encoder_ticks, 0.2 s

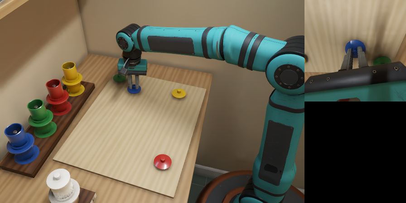R joints 2 3 103 0 74 58, 678 -18 37, 0 0 -100, 87 50 0, 15. Camera 125 653 768, 41 -60 -69, -83 -56 0
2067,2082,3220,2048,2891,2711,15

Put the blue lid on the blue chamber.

2062,2079,3200,2048,2913,2716,9
